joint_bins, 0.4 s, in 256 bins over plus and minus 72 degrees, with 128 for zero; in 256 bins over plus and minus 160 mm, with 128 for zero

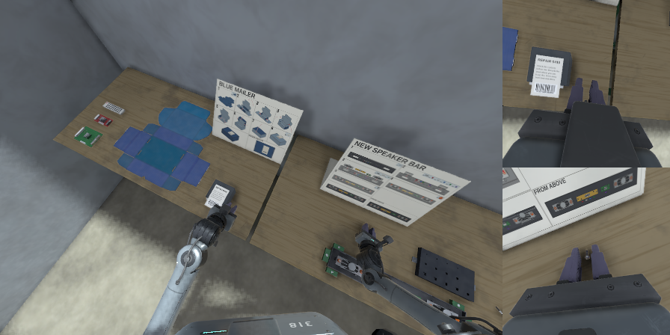R joints -26 48 -42 74 44 -27 -97, 231 -577 18, 57 -55 -61, -69 -72 0, 23. L joints -25 10 -23 118 -7 -57 -1, 352 70 173, 49 -31 -82, -53 -84 0, 16. Torso joints 638. Base. Head -4 68. Camera 217 -4 946, 37 -3 -93, -7 -100 0

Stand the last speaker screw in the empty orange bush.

128 128 128 128 128 128 128 5 128 128 128 128 128 128 128 44 128 128 128 128 128 128
